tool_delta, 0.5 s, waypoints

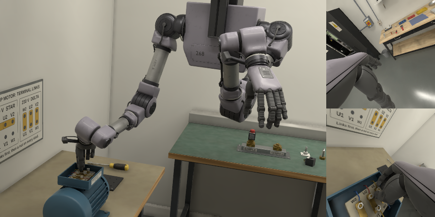R -283 668 1520, 0 100 0, -23 0 97, 15, tips 15 31 124, 22 61 125, 5 61 125, -11 40 66, -27 37 60. L 271 283 1053, 0 100 0, -24 0 97, 96, tips 15 12 123, 26 -105 124, 5 -106 125, -16 -106 122, -40 -102 103. Base. Camera 883, 2 26 97, 100 -7 0

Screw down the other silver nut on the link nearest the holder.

R494497488500500466499t500501500i500500500m500500500r500499500l500500500 L500500501 B500500500
